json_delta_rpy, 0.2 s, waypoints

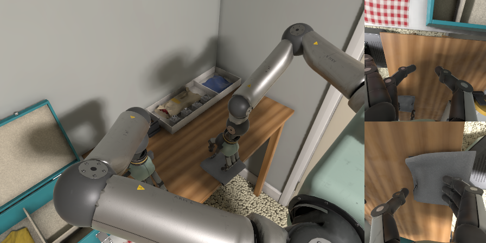R 484 -104 41, 26 -1 -97, -97 2 -26, 71, tips 0 -45 145, 23 44 147, 0 44 147, -23 44 147. L 560 218 120, 6 -1 -100, 100 1 6, 39, tips 0 30 145, 23 -102 130, 0 -27 146, -23 -103 129. Base. Camera 96 459 886, 53 -49 -69, -70 -71 -3

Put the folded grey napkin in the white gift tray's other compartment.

{"right": {"position": {"x": -16.8, "y": 0.3, "z": 10.7}, "rotation": {"roll": -0.2, "pitch": -4.7, "yaw": 0.0}, "grip": 0.59, "thumb": {"thumb_x": 0.0, "thumb_y": -1.7, "thumb_z": 0.0}, "index": {"index_x": 0.0, "index_y": 0.8, "index_z": 0.0}, "middle": {"middle_x": 0.0, "middle_y": 0.7, "middle_z": 0.0}, "ring": {"ring_x": 0.0, "ring_y": -0.6, "ring_z": 0.0}}, "left": {"position": {"x": -0.4, "y": 0.0, "z": -0.2}, "rotation": {"roll": 0.0, "pitch": 0.2, "yaw": 0.0}, "grip": 0.30, "thumb": {"thumb_x": 0.0, "thumb_y": 0.2, "thumb_z": -0.1}, "index": {"index_x": 0.0, "index_y": 0.2, "index_z": -0.3}, "middle": {"middle_x": 0.0, "middle_y": 0.5, "middle_z": -0.1}, "ring": {"ring_x": 0.0, "ring_y": -0.3, "ring_z": -0.3}}, "base": {"forward": 0.0, "left": 0.1, "turn_left": 0.0}}
